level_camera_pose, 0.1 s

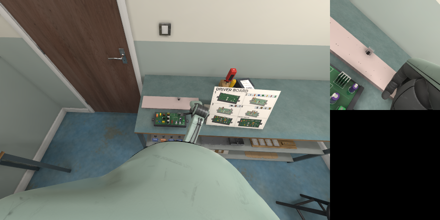R 202 814 489, 9 100 0, 9 -1 100, 14, tips 20 33 149, 20 80 150, 8 52 89, -13 48 80. Base. Camera 899, 0 84 54, 100 0 0
R551703372509600500509499600014t500500500i500500500m500500500r500500500 B500500500

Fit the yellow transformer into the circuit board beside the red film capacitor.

R554703372506600501487499599014
